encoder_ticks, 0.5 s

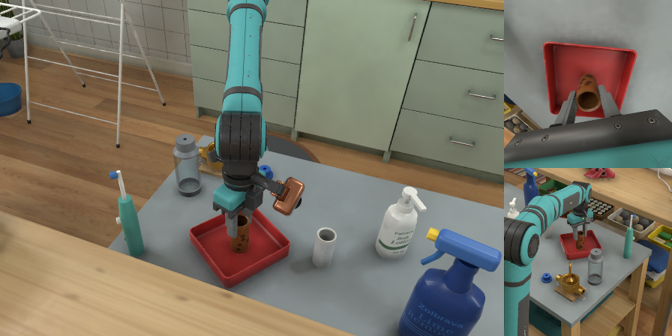R joints -39 9 98 0 73 -54, 590 427 74, 0 0 -100, -100 -5 0, 39. Camera 1043 818 713, -61 -49 -63, -64 77 2
1604,2151,3160,2045,2877,1436,39

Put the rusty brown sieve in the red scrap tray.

1605,2151,3159,2044,2879,1436,52
